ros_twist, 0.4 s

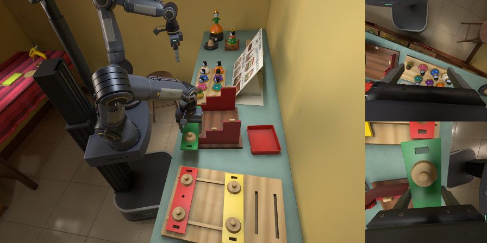R 385 -197 938, -1 0 -100, -97 23 1, 73. L 381 249 1081, 0 0 -100, 0 100 0, 110. Base. Camera 361 -833 1670, -1 69 -72, 99 -11 -12

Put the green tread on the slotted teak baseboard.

right_twist: {linear: {x: 0.059, y: 0.197, z: -0.066}, angular: {x: 0.01, y: -0.01, z: 0.07}}
right_gripper: {position: 0.062}
left_twist: {linear: {x: 0.001, y: 0.001, z: 0.000}, angular: {x: 0.00, y: 0.00, z: 0.00}}
left_gripper: {position: 0.110}
cmd_vel: {linear: {x: 0.000, y: 0.000}, angular: {z: 0.000}}
